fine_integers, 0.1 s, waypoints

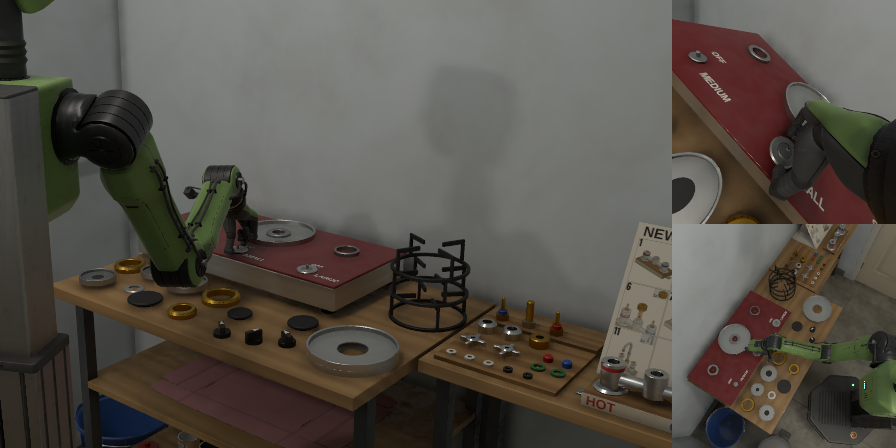R 622 -207 877, -1 -1 -100, 99 -15 -1, 32, tips 16 14 109, 16 79 109, 6 44 70, -10 41 62. Base. Camera -1250 -767 1559, 94 17 -30, 18 -98 2
62151,-20697,87662,-23794,-20498,145,3207,1608,1425,10856,1581,7913,10923,644,4352,6994,-993,4110,6169,0,0,0

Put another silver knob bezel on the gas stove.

61865,-20836,89449,-23907,-20356,85,2824,1608,1825,10656,1581,7613,10823,644,4352,7394,-993,4010,6569,-4,0,7
